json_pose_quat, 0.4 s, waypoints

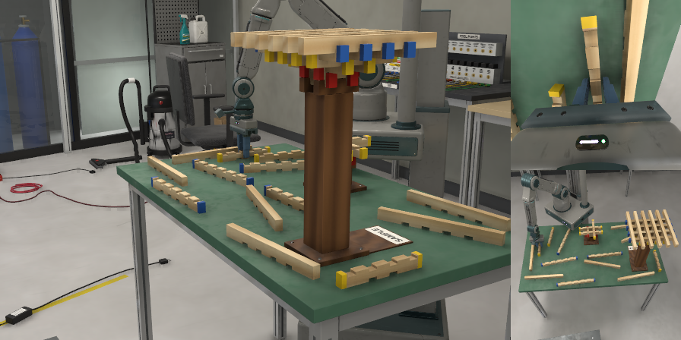R 453 87 798, 0 1 -100, 69 -73 0, 25. Base. Camera -80 2083 1293, 23 -94 -26, -97 -24 -1
{"arm": {"position": [0.453, 0.087, 0.798], "rotation": [0.003, -0.929, -0.369, -0.003], "gripper": 0.025}, "base": [0.000, 0.000, 0.000]}

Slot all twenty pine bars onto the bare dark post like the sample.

{"arm": {"position": [0.453, 0.089, 0.811], "gripper": 0.000}}
